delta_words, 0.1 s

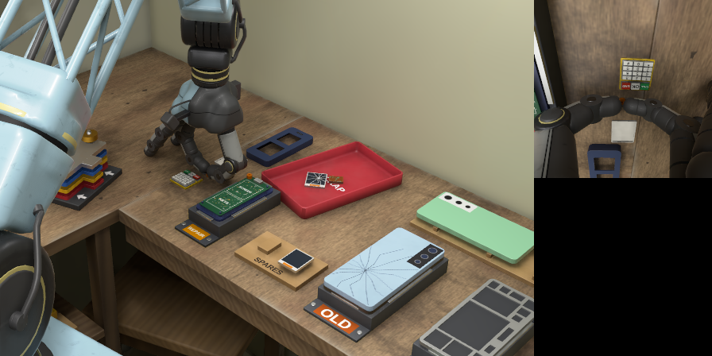R -84 800 1280, -3 100 2, -73 -4 68, 1, tips 0 -14 158, 30 115 165, 0 11 160, -30 113 167. Camera 806, 1 53 85, 100 -2 0

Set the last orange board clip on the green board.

R right 0 close 1t500504498i500492505m500494497r500498501
